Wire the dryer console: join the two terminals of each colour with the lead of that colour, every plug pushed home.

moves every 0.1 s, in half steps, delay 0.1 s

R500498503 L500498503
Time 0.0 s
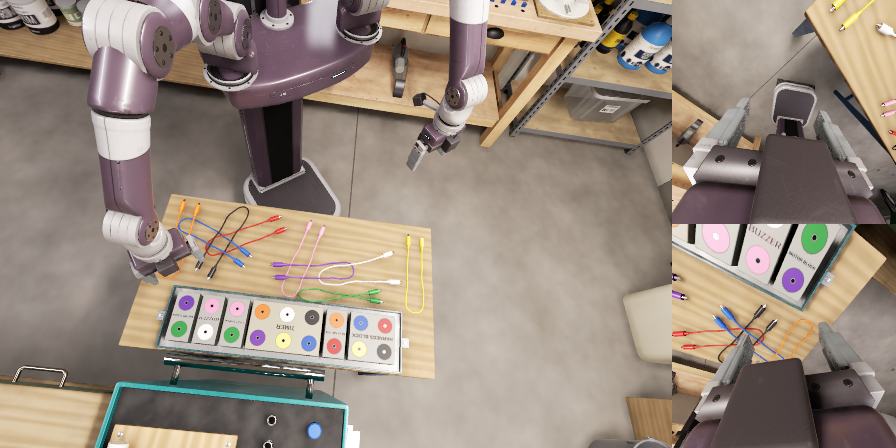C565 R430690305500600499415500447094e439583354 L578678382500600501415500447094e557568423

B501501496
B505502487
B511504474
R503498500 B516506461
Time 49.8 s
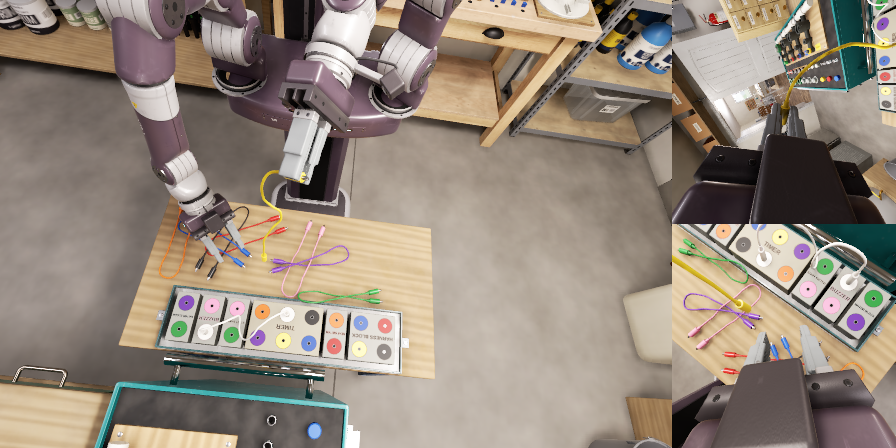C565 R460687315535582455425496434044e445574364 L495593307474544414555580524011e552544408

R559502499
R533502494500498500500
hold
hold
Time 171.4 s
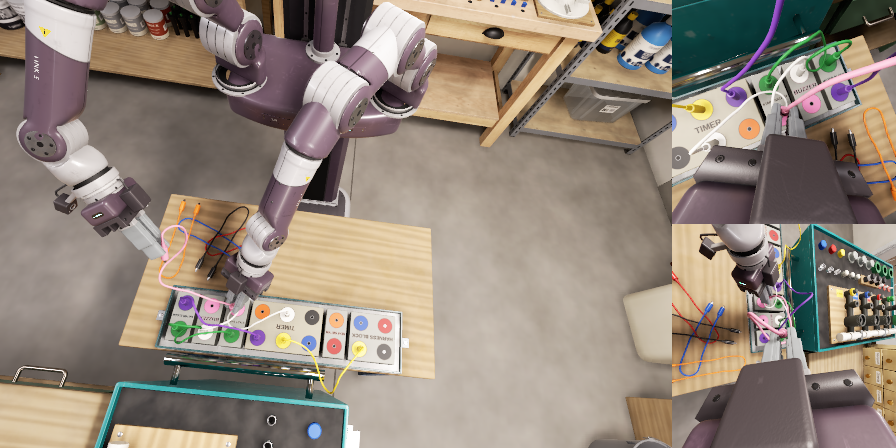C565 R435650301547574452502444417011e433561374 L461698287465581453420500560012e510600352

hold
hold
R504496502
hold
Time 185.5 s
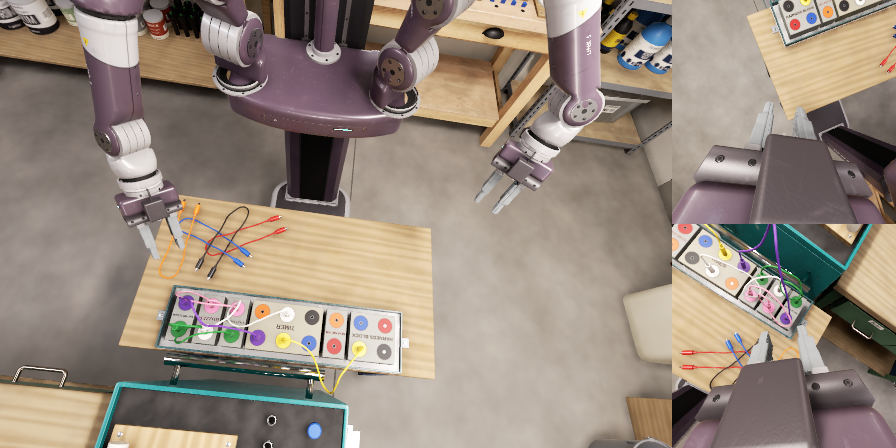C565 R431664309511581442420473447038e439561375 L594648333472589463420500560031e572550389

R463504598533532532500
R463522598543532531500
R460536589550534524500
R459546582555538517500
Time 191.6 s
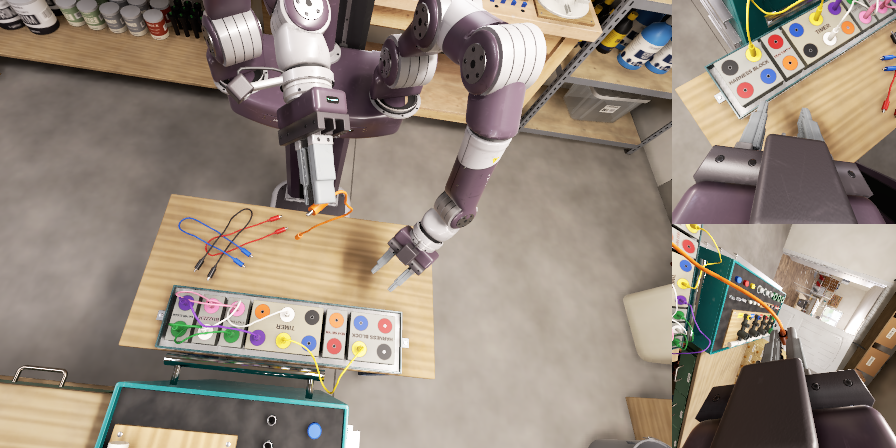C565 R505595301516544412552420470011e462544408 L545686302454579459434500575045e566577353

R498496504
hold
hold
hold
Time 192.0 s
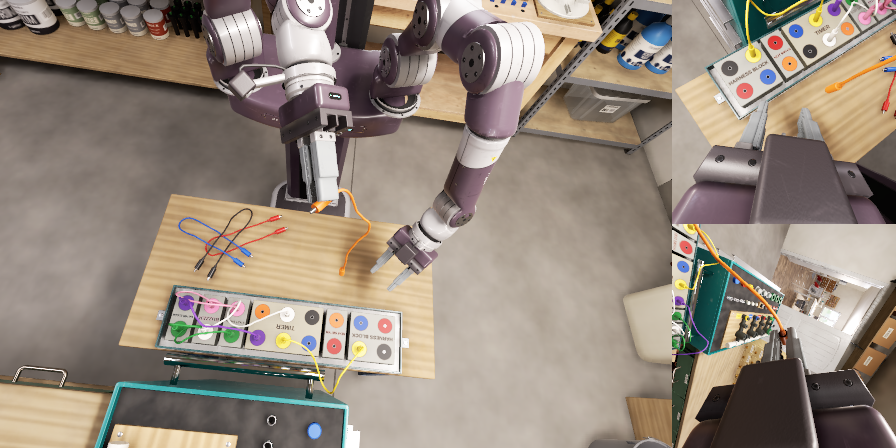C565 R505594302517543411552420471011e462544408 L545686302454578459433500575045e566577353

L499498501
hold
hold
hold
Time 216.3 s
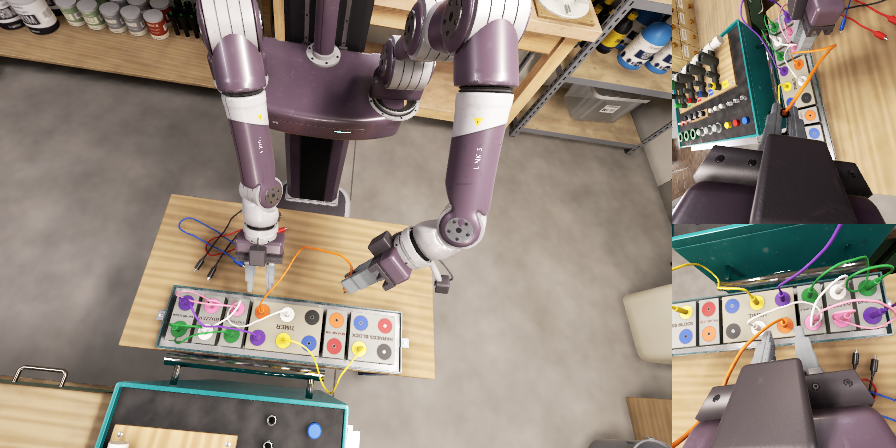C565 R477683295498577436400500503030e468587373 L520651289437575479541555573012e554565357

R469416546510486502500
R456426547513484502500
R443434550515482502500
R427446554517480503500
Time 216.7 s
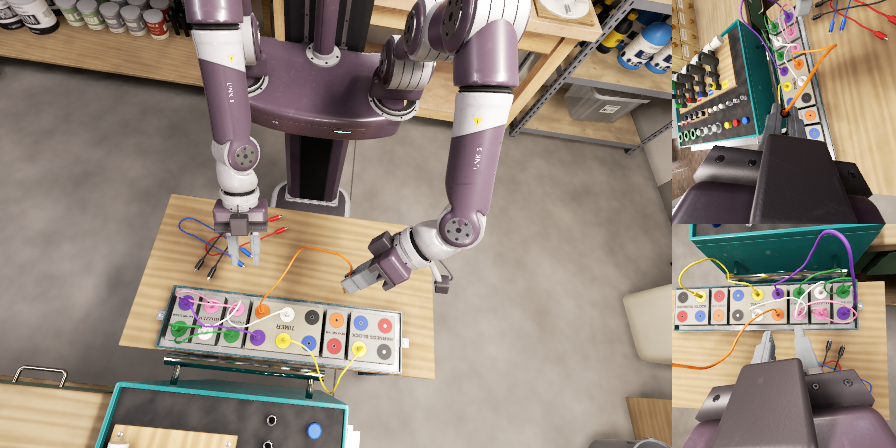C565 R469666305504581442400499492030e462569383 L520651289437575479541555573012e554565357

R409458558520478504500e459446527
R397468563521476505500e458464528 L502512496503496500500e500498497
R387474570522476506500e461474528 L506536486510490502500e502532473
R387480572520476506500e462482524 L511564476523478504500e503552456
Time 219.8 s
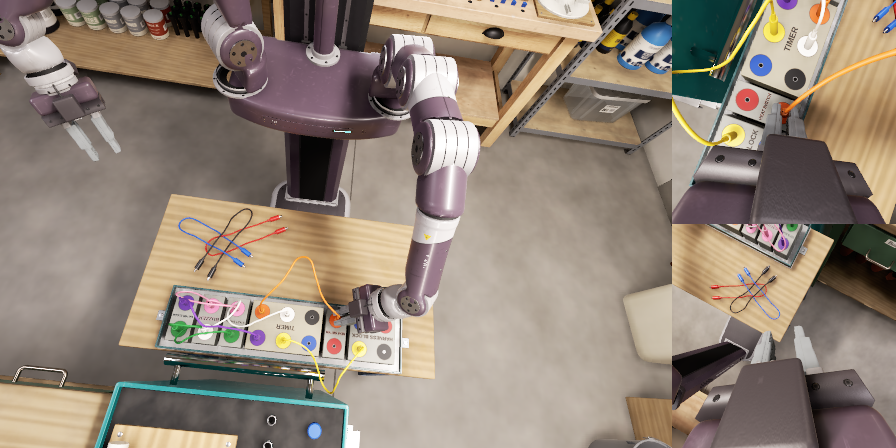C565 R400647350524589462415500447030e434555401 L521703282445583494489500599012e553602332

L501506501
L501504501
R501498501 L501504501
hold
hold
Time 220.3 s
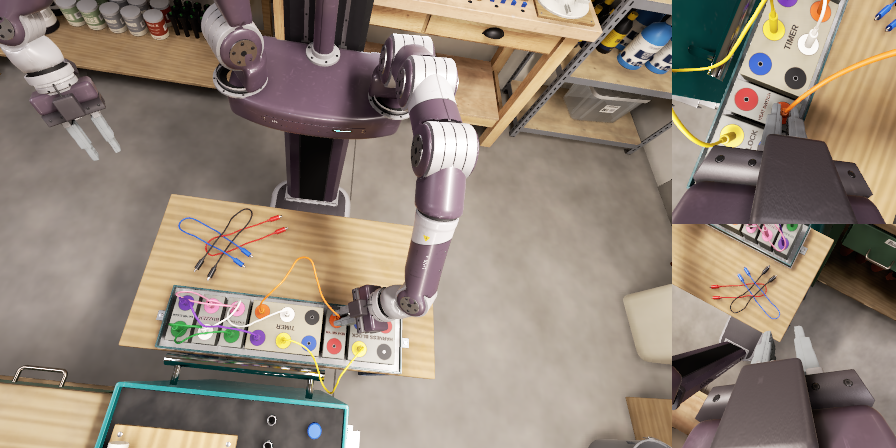C565 R400647351524589462415500447030e434555401 L521704282444583494489500599012e553604332

hold
L501508501
L501512501
L501516501
L501518501
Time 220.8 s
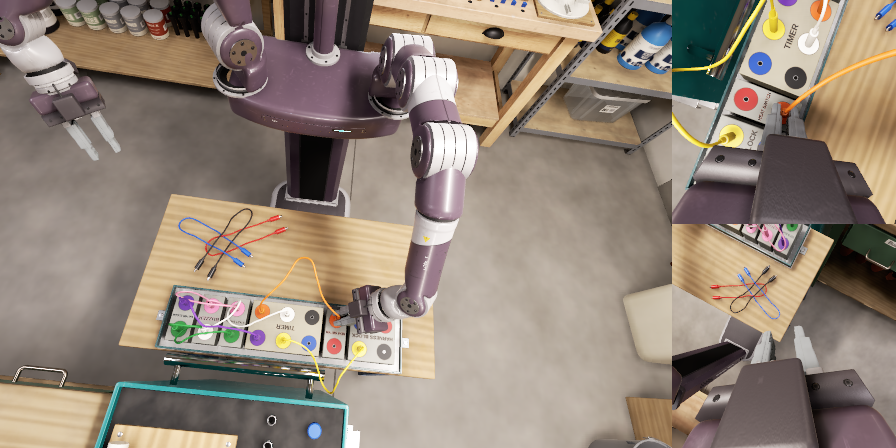C565 R400647351524589462415500447030e433555401 L521704282444583494490500599012e554604332

L501522501500500497500
L501526501
L501528501
L501528501
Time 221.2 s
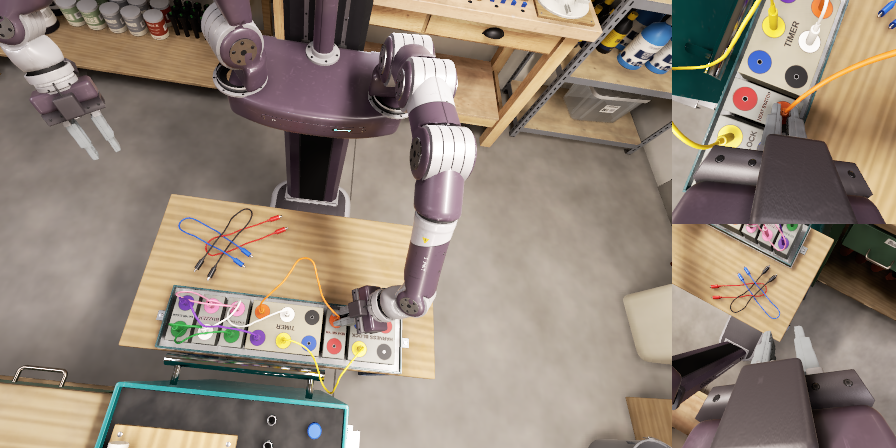C565 R400647351524589462415500447030e433555401 L521706282444582494490501599012e554606331

L503532503
L503536503
L502502496500500500500
L502502496501500499500
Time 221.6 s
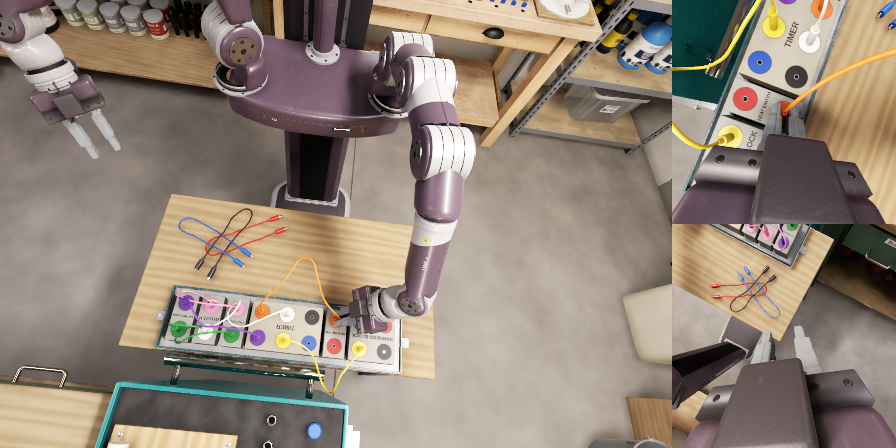C565 R400647352524589462415500447030e433555401 L521706282443582493490501599012e554607331

hold
hold
hold
hold
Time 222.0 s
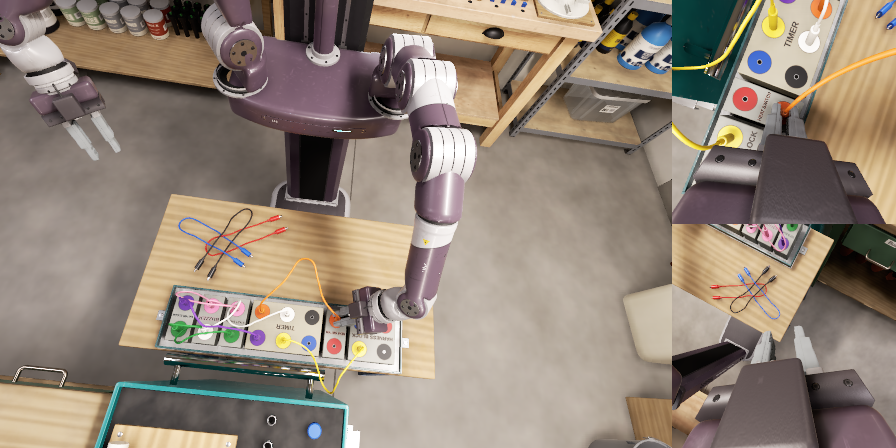C565 R400647351524589462415500447030e434556401 L521706282443582495490500600012e554606331

L503500497
hold
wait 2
L501498501500500500500
hold
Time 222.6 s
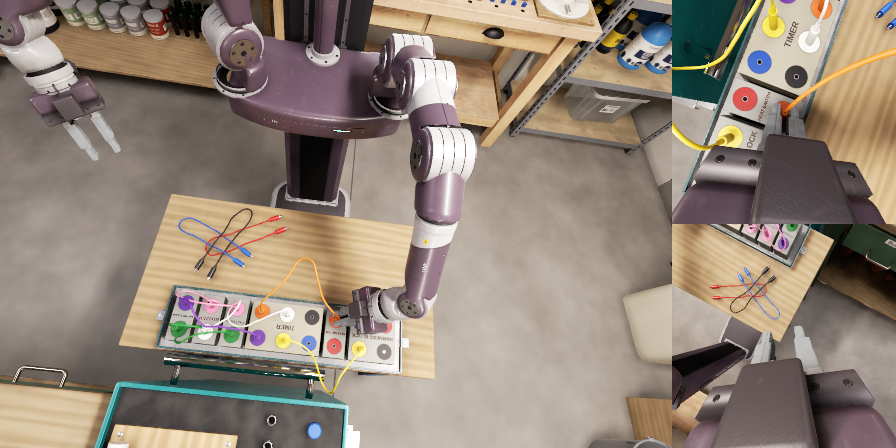C565 R400647351524589462415500447030e434555401 L521706282443582495490500600012e554606331

hold
hold
L501498501500500500519
hold
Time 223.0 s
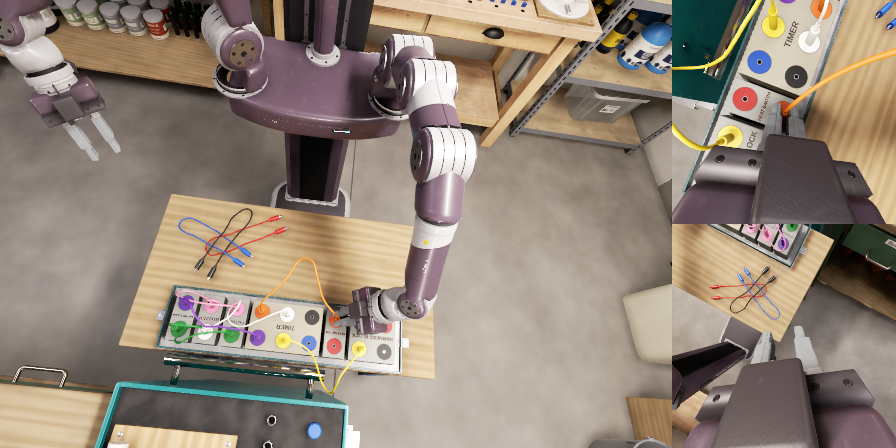C565 R400647350524589462415500447030e434555401 L521706282443582495490499600012e554606331

hold
hold
L506488503497500500500
L518460502
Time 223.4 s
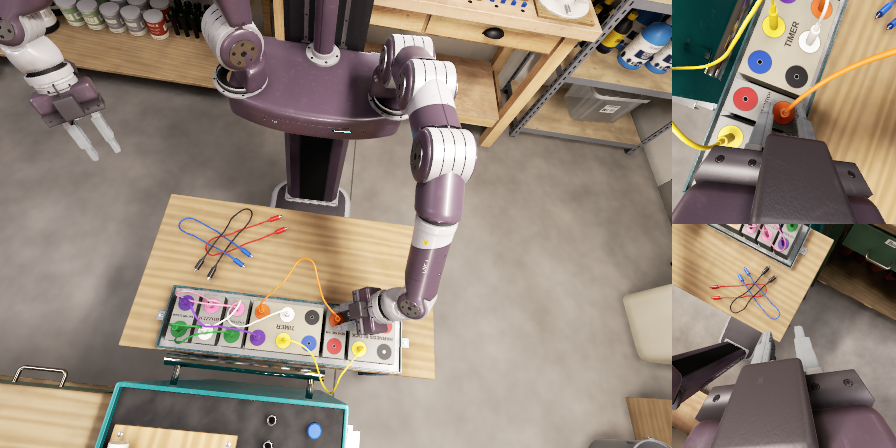C565 R400647350524589462415500447030e434555401 L521706282443582495490499600031e554606331

L527426502
L524394505
L514378509494502497500
L501370513483510488500
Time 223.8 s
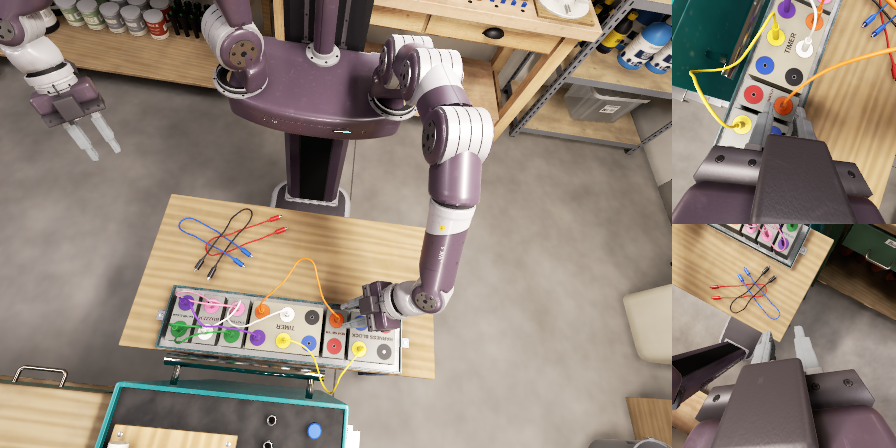C565 R400647350524589462415501447030e434555401 L525691282443582494490501599031e556594335

L482378519471520478508
L455396528460528469500
L431422540452536463500
L409450549450540461500
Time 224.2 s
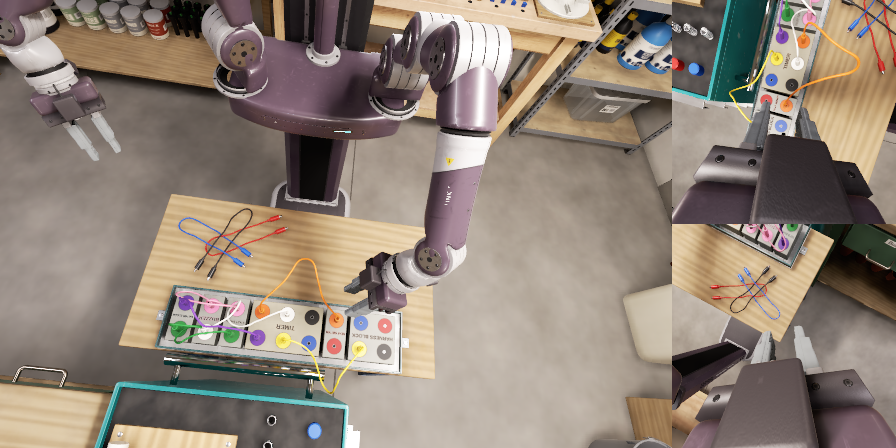C565 R400647350524589462415500447030e434555401 L522666286454587482504522597039e550572350

L398474554452540463500
L392490557453542467500
L389498557458542473500
L388504555463542477500
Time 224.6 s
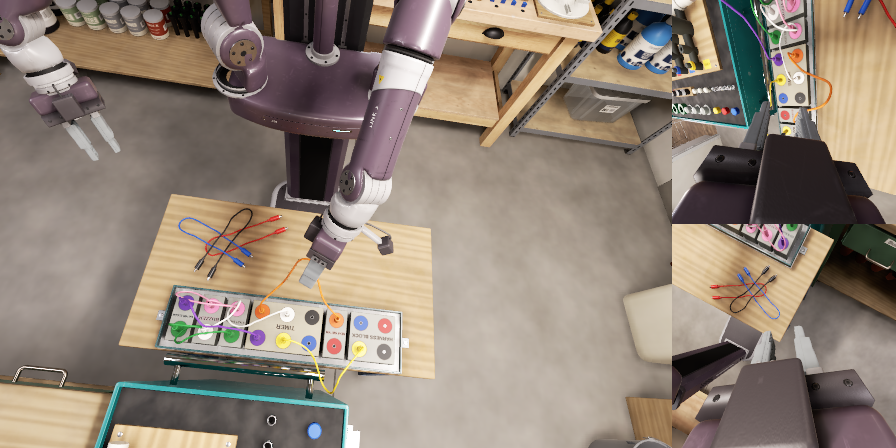C565 R400647350524589462415501447030e434555401 L497660299470586458545551573039e533560369

L383508554465542480500
L382508552467542482500
L382508552467540482500
L381512551464540479500
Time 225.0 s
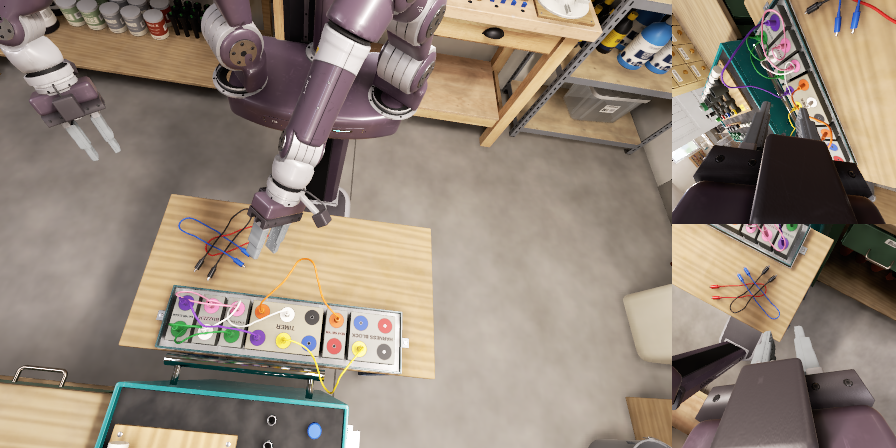C565 R400647350524589462415500447030e434555401 L476662309469579447569557544039e522562373

L384520548460538472500
L388534544457538463500
L398552535456536459500
L416574524454536453500
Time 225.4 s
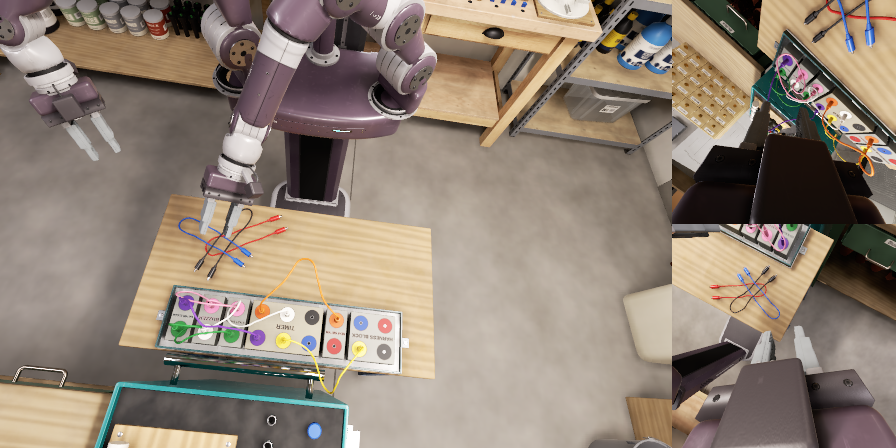C565 R400647350524589462415500447030e434555401 L451667320468569435589546505039e504570378

L437596512455536452500
L460614499460530458500
L481616491471522469500
L495602488485512484500
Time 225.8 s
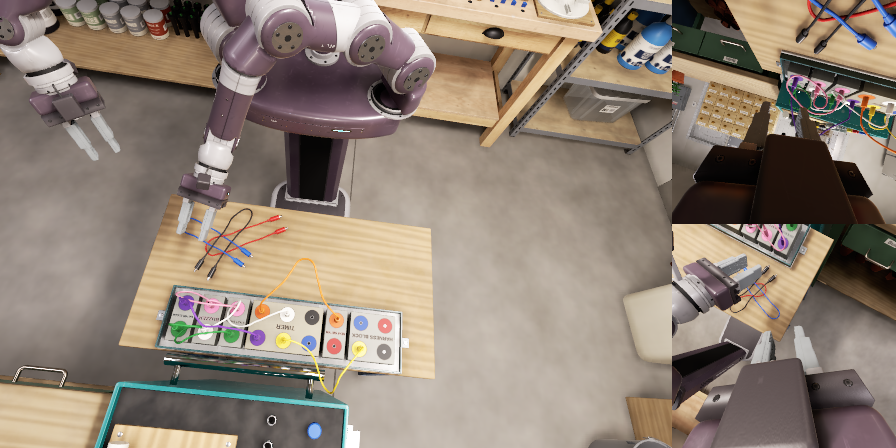C565 R400647351524589462415500447030e434555401 L436686323471556422595509472039e485593381

L499576490495506494500
L502540493
hold
hold
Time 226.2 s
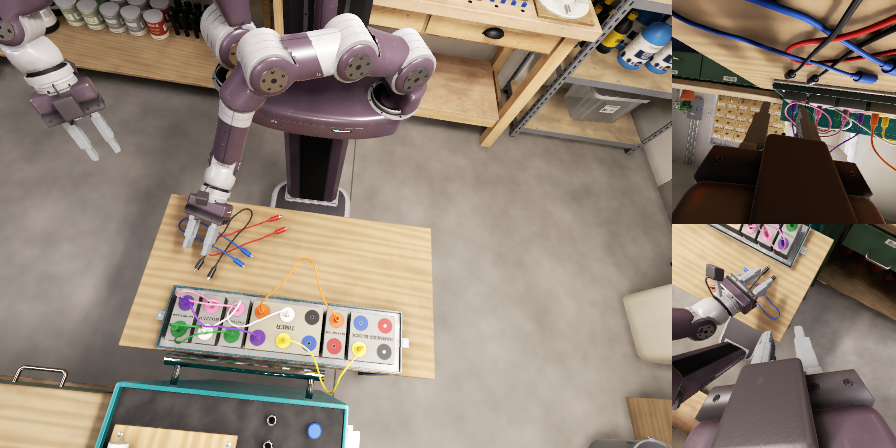C565 R400647350524589462415500447030e434555401 L435702321471552420594499466039e480610379

hold
hold
hold
L504500499
hold
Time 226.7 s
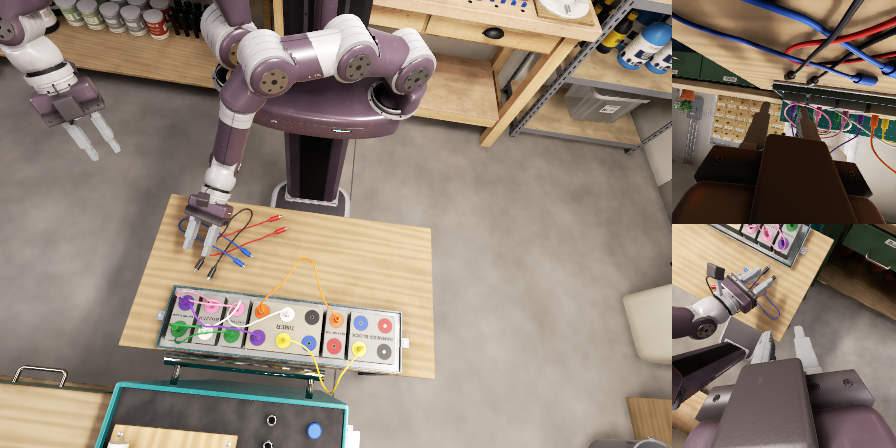C565 R400647350524589462415501447030e434555401 L435703321471552420594500466039e480610379

hold
hold
L497516491507508496488
L495532483516516493500
L495540483520520492500
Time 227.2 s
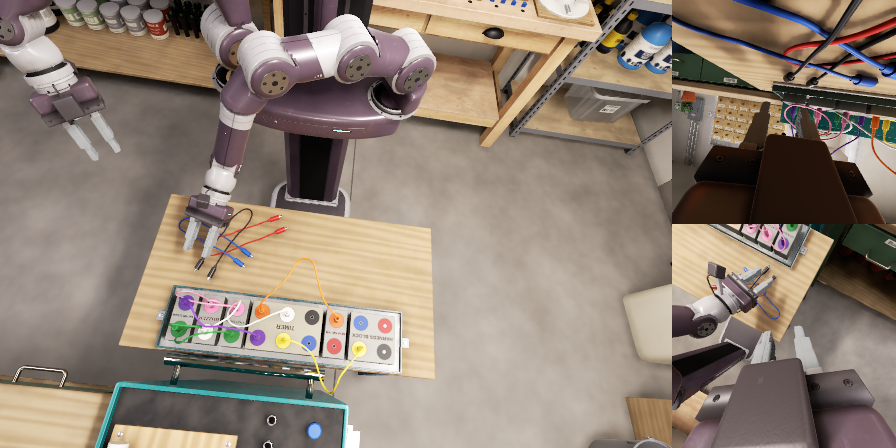C565 R400647351524589462415500447030e434555401 L435704320470554422593499464033e481610377

L496540487520518492500
L500542492512512495500
L500538497504506499500
L501522501
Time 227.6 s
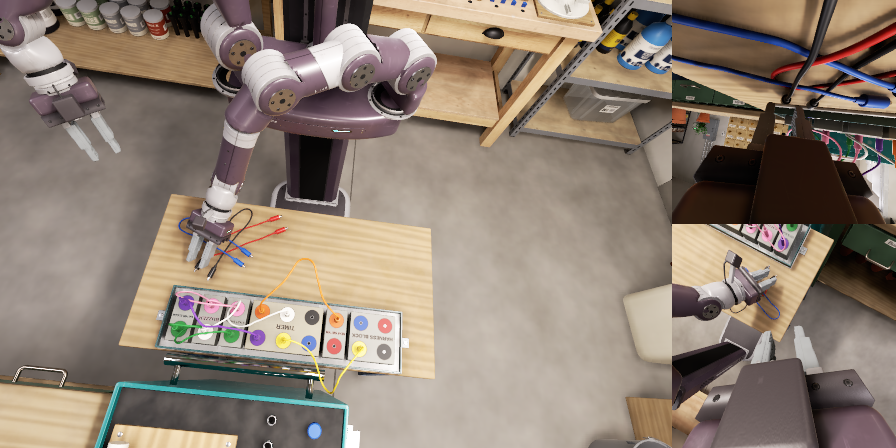C565 R400647350524589462415500447030e434555401 L433714316465565433588500453027e483614371

L501506501500500500474
hold
hold
hold
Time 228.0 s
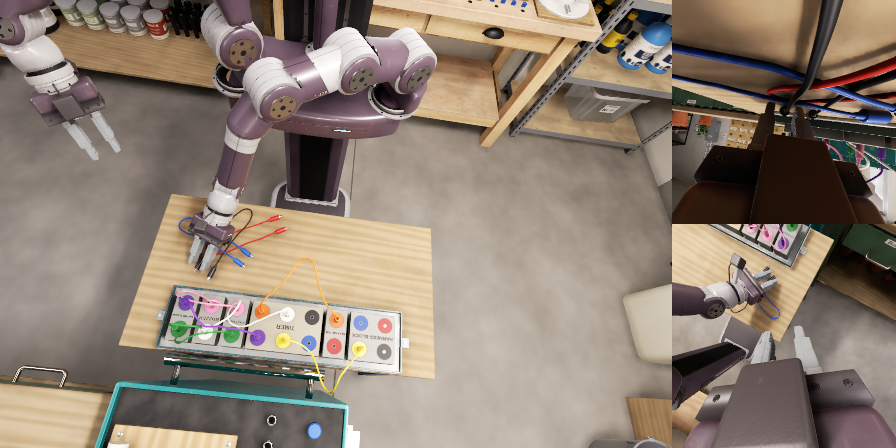C565 R400647351524589462415500447030e434555401 L433716316464565433588500452027e483617370

hold
hold
hold
hold
R503498500500500500514 L504466502
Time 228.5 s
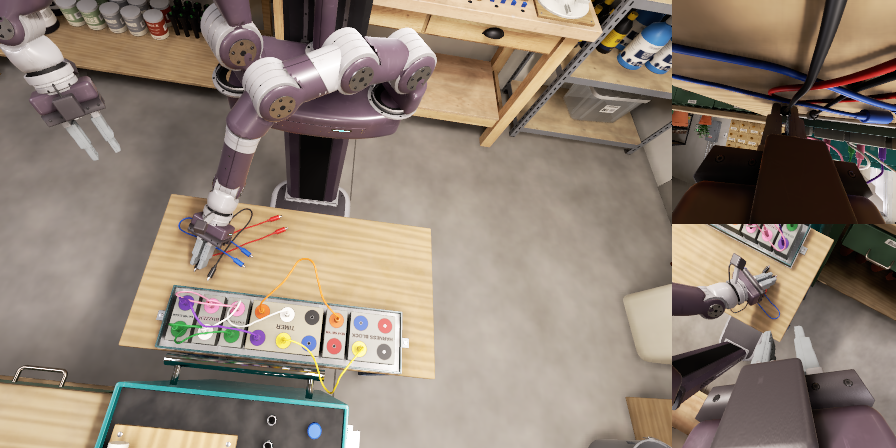C565 R400647351524589462415500447030e434555401 L433716316464565434588500452012e483617370

L504428502
L503404500
L506400500
L510400499
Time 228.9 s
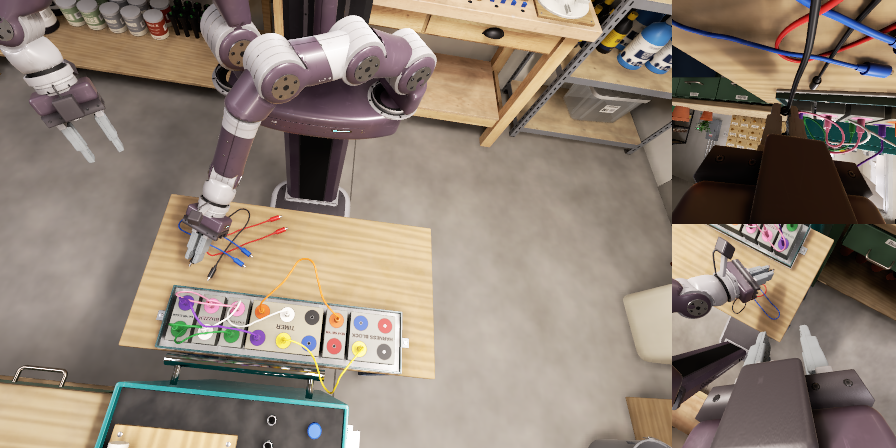C565 R400647350524589462415501447044e434555401 L433702316464566434588500452012e485605371

L511404498
L511406498
L513406496
L516408496
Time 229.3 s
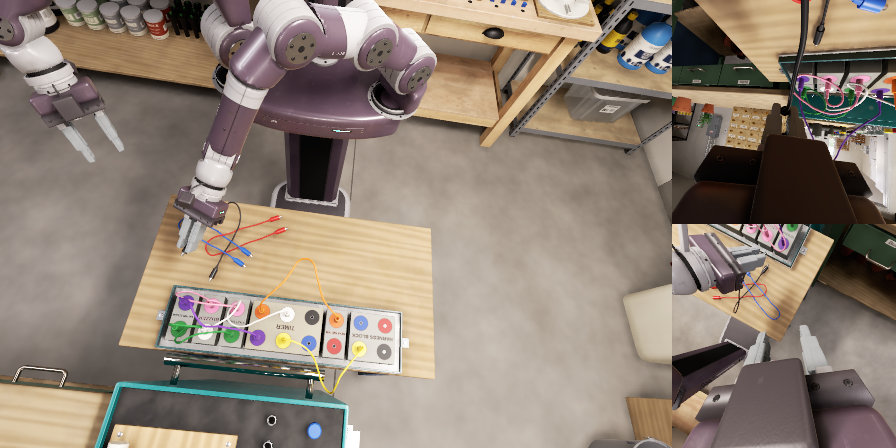C565 R400647350524589462415501447044e434555401 L435682316464566434588500452012e491589374

L516408496
L516408499
L514406498
L514406498501500504500
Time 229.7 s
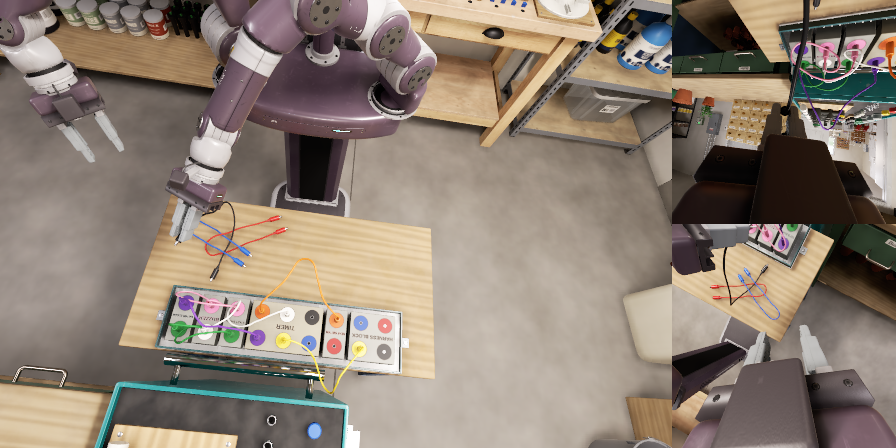C565 R400647350524589462415501447044e434555401 L438662315464566434588500452012e499575377

L513408499504502510500
L513408499505504517500
R506500500499500499500 L511408500508506523500
R527512491492494491500 L508408503509506527500
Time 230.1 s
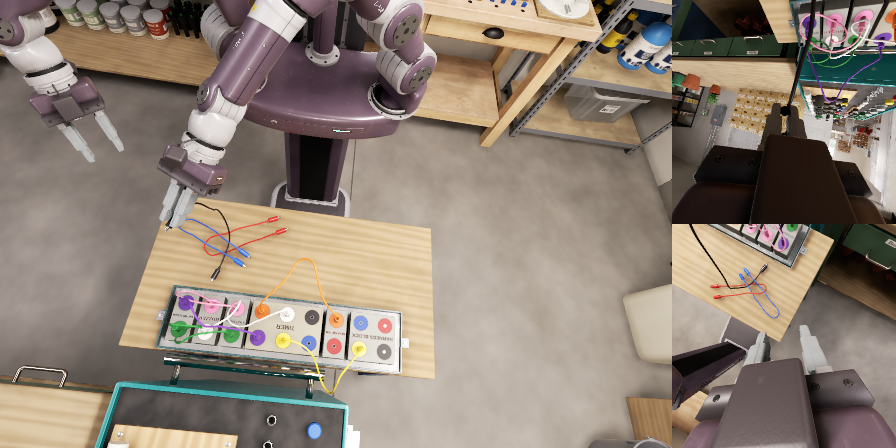C565 R400647350525589462415501447044e434555401 L439643314456564437586510450012e509563380

R550526483484488482500 L506408503510506526500
R562530475471482466500 L504406504512506527500
R566528471459478453500 L508404506515506530500
R569528468448480450500 L525396509520508533500
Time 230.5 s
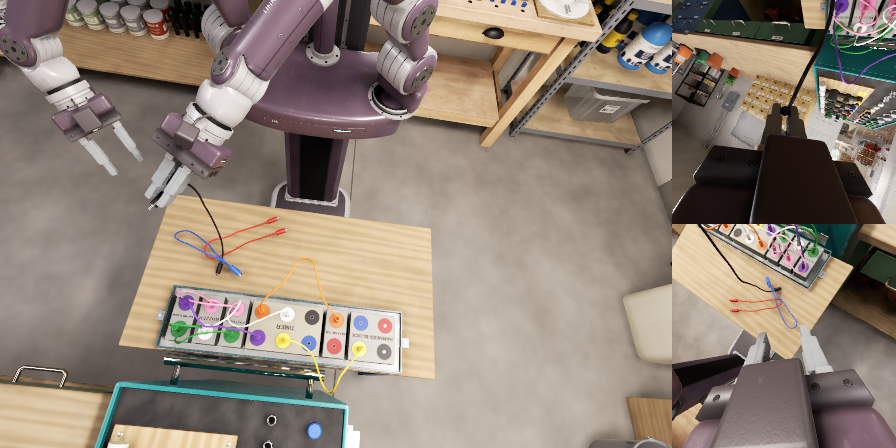C565 R410653346545576453422507437044e428559398 L440623315441558444580531448012e521555384

R573530467442488453500 L546390512524508535500
R581532463440502463500 L579406517527508535500
R583534463444518478500 L604430521527508532500
R580538469459528494500 L621452521526510528500
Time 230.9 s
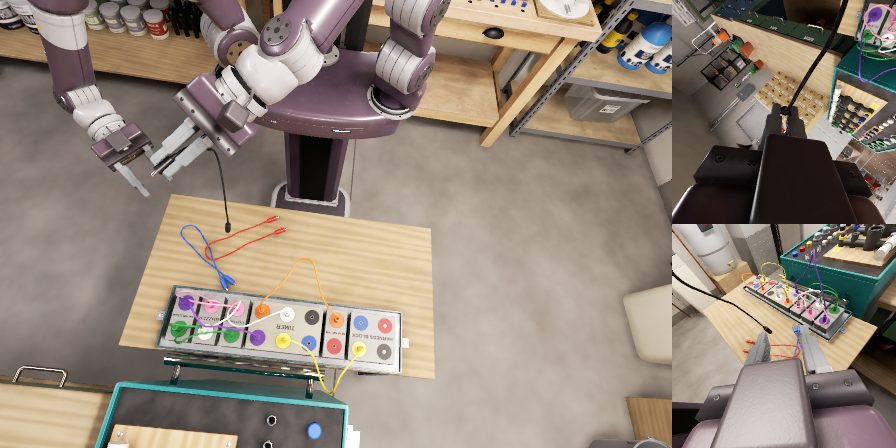C565 R426661338565535433428501431044e413575392 L452601317424550458565560453012e536548391

R572542474479532506500 L625474523526508522500
R566548477504528519500 L608490519519506512500
R562552481525520526500 L584500514511504506500
R555550492540508528500 L548504507
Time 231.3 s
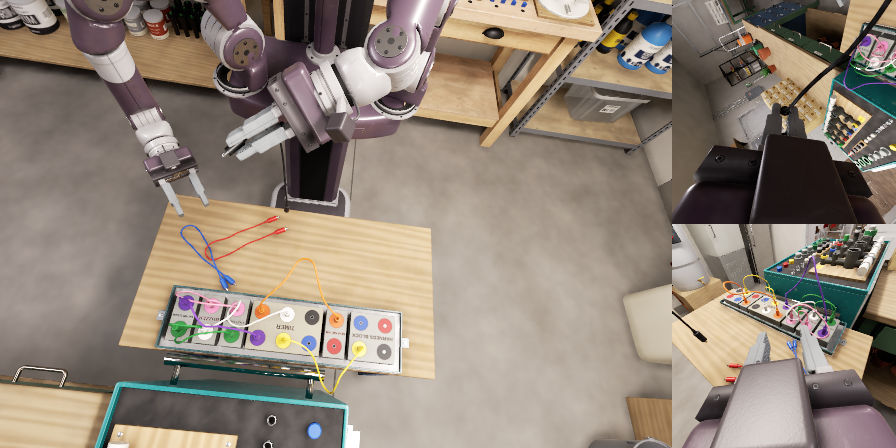C565 R441671331547533418416490447044e417584385 L476596321415544469553575460012e548546399

R551544502550498527500 L518504502
R547540503556492525500
R544538497553490519500
R547536492539490513500
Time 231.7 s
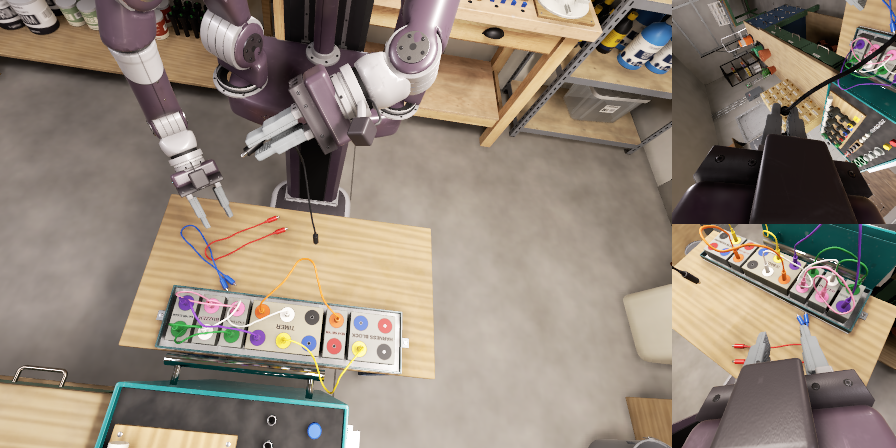C565 R452681330539568438418495442044e433575379 L480596321415543470552576461012e549546400

R544532489522494509500
R530518494510498505500
R511504500
hold
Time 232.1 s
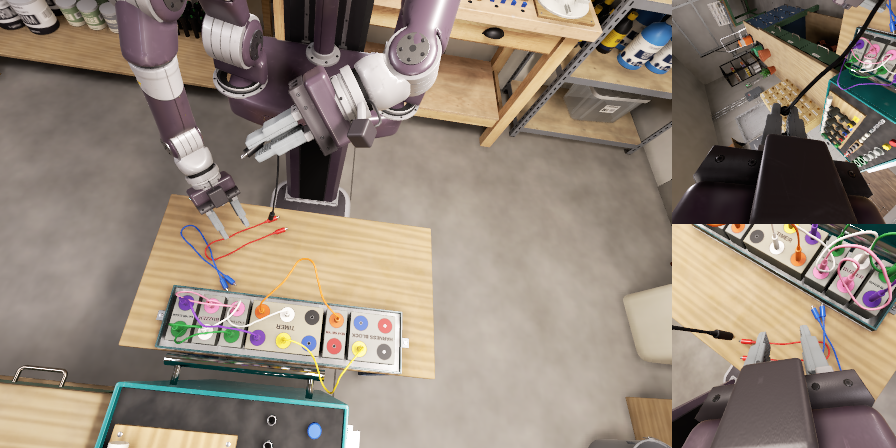C565 R460686328538578451421500439044e442574372 L480596321415544470552576461012e549546400

hold
hold
hold
hold
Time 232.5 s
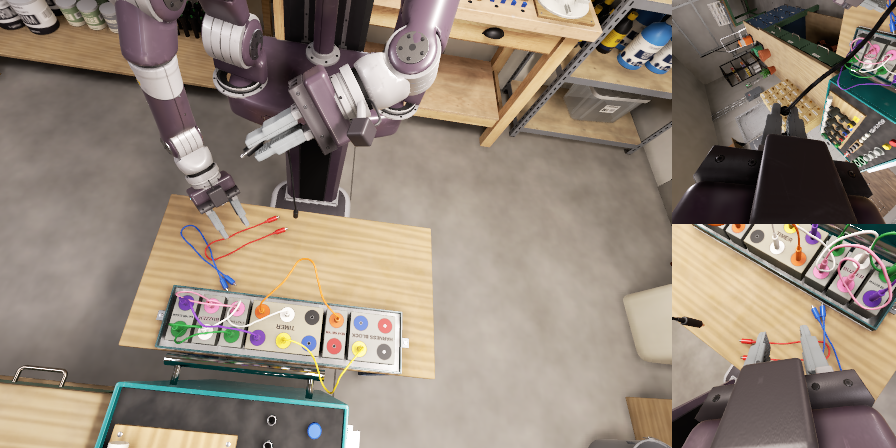C565 R459686328538578450421500439044e442574372 L480596321415544470552576461012e549546400

R500498500
hold
hold
hold
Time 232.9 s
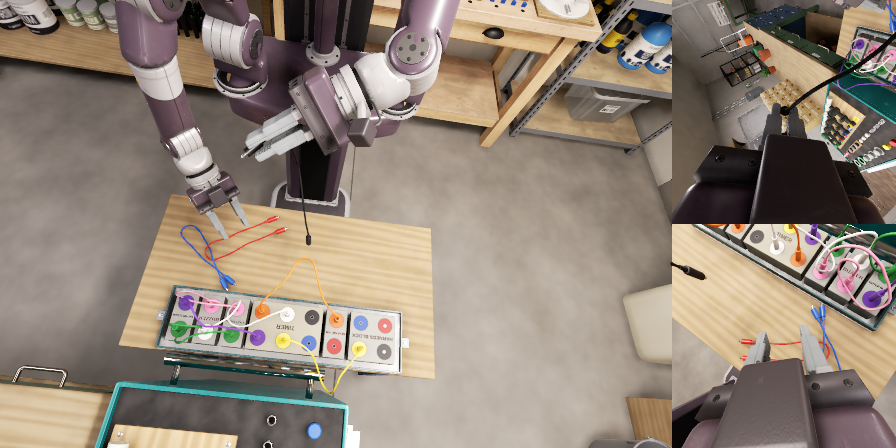C565 R459686328538578450421500439044e442574372 L480596321415544470552576461012e549546400

hold
hold
hold
hold
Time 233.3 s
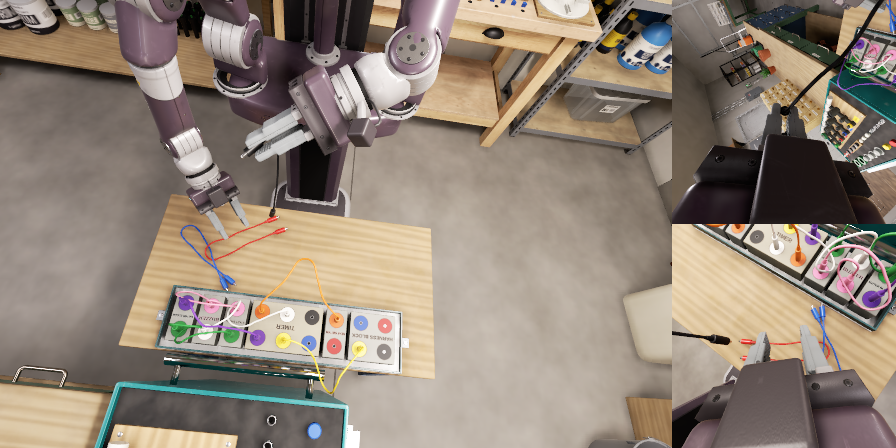C565 R459686328538578450421500439044e442574372 L480596321415544470552576461012e549546400

hold
hold
hold
hold
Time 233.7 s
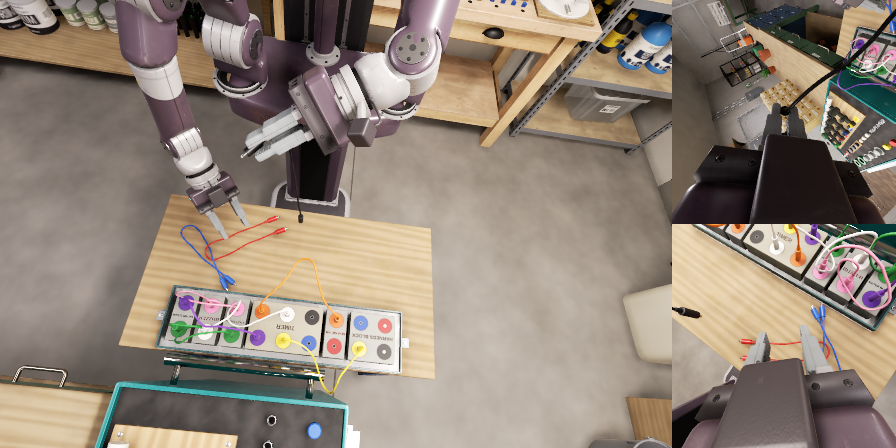C565 R459686328538578450421500439044e442574372 L480596321415544470552576461012e549546400

hold
hold
hold
hold
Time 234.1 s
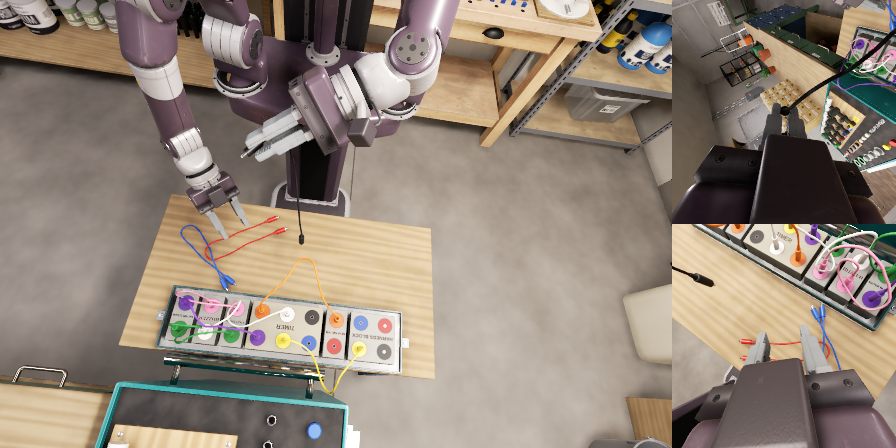C565 R459686328538578450421500439044e442574372 L480596321415544470552576461012e549546400

hold
hold
hold
hold
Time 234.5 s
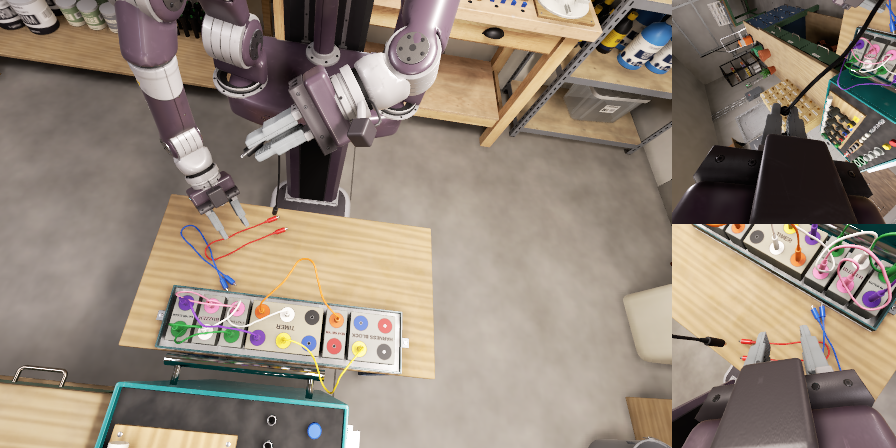C565 R459686328538578450421500439044e442574372 L480596321415544470552576461012e549546400

hold
hold
hold
hold
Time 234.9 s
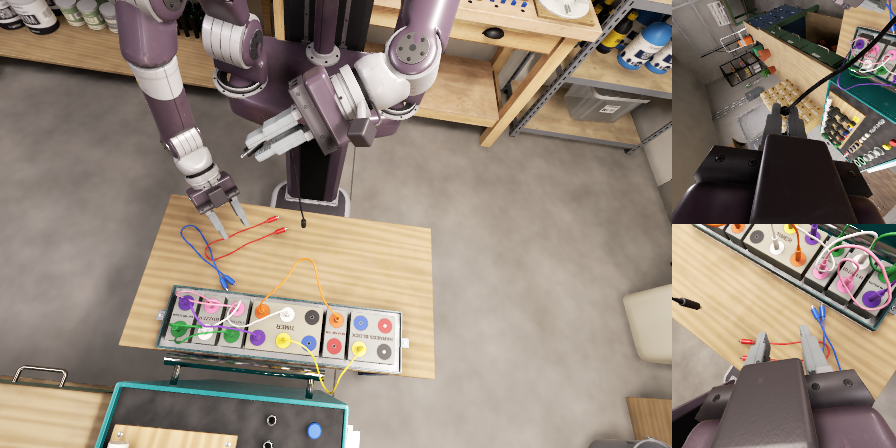C565 R459686328538578450421500439044e442574372 L480596321415544470552576461012e549546400

hold
hold
hold
hold
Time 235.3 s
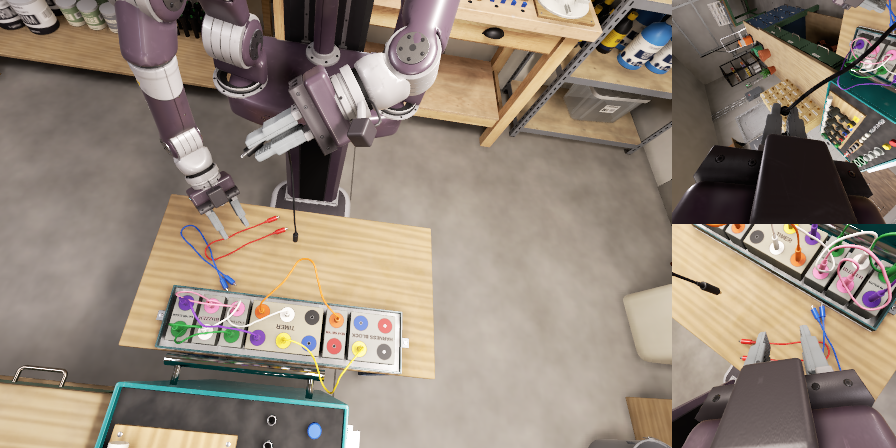C565 R459686328538578450421500439044e442574372 L480596321415544470552576461012e549546400

hold
hold
hold
hold
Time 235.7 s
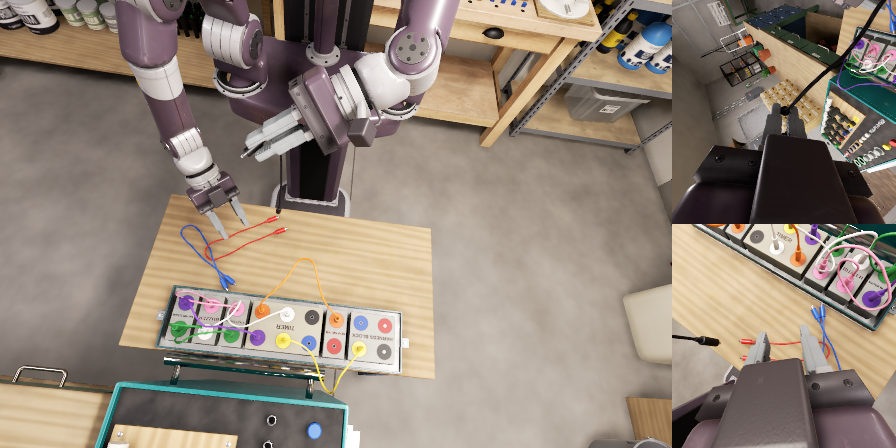C565 R459686328538578450421500439044e442574372 L480596321415544470552576461012e549546400

hold
hold
hold
hold
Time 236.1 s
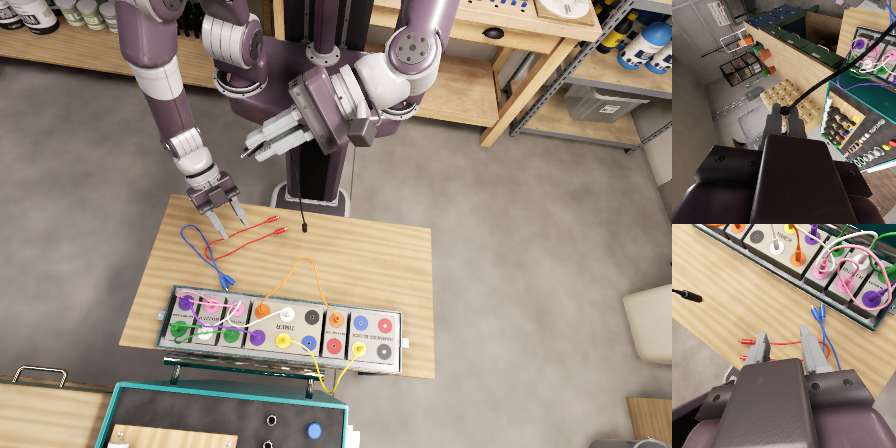C565 R459686328538578450421500439044e442574372 L480596321415544470552576461012e549546400

hold
hold
hold
hold
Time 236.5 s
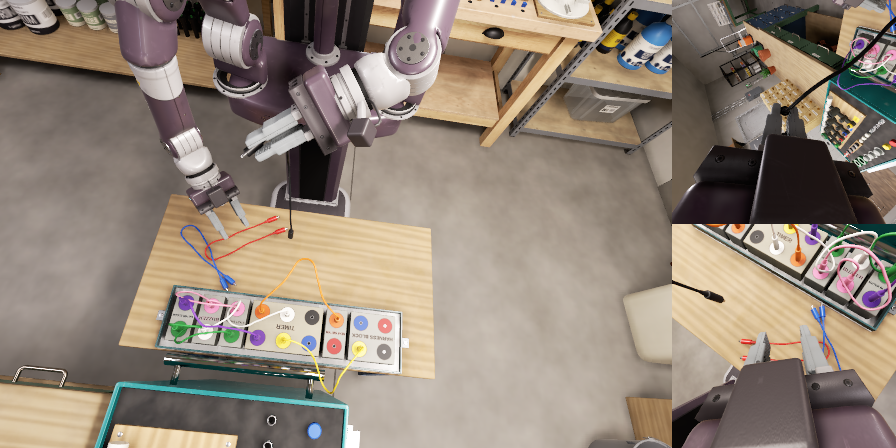C565 R459686328538578450421500439044e442574372 L480596321415544470552576461012e549546400

hold
hold
hold
hold
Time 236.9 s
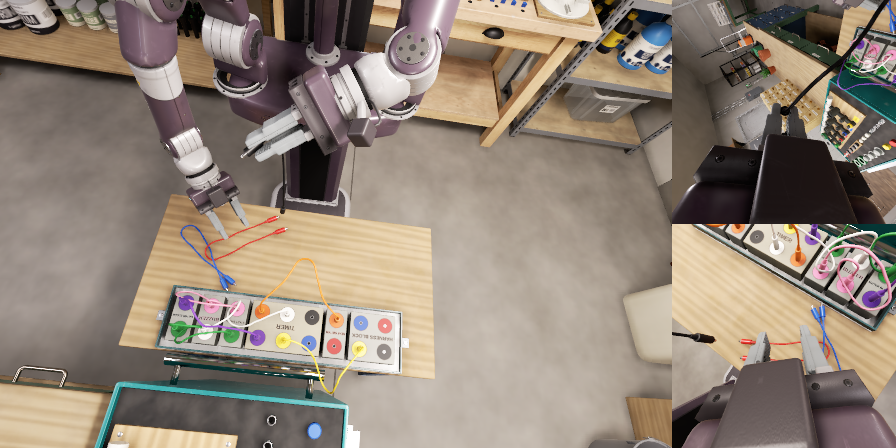C565 R459686328538578450421500439044e442574372 L480596321415544470552576461012e549546400

hold
hold
hold
hold
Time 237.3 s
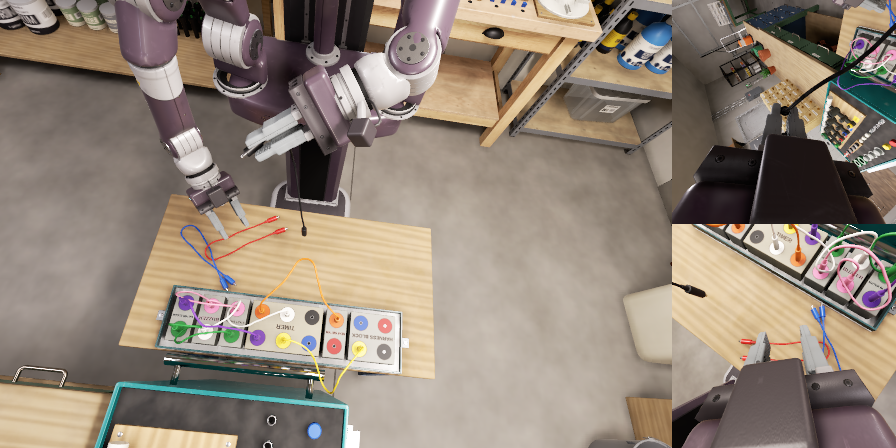C565 R459686328538578450421500439044e442574372 L480596321415544470552576461012e549546400

hold
hold
hold
hold
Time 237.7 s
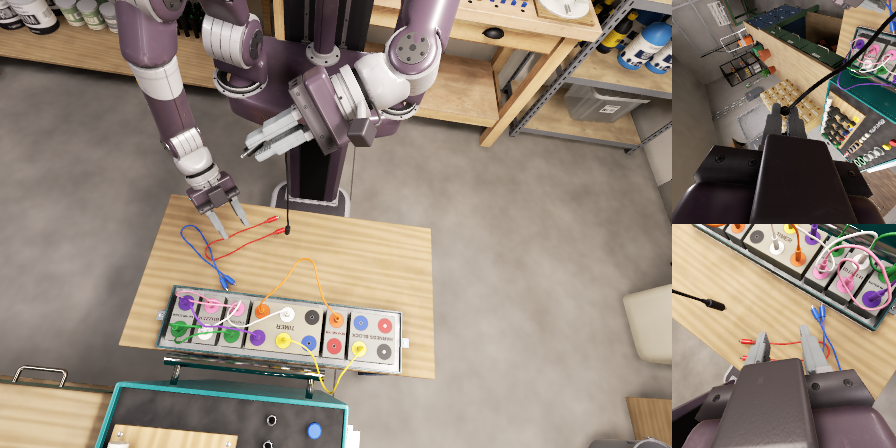C565 R459686328538578450421500439044e442574372 L480596321415544470552576461012e549546400

hold
hold
hold
hold
